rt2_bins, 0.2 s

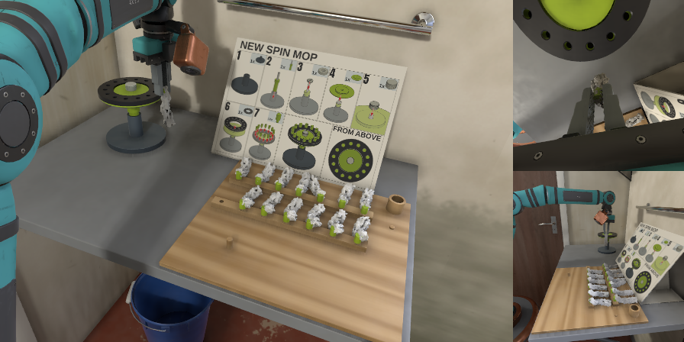R 822 127 179, -1 0 -100, 95 -31 0, 13. Camera 53 -305 545, 80 20 -56, 28 -96 7

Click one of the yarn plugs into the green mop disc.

0 134 145 128 128 128 127 255
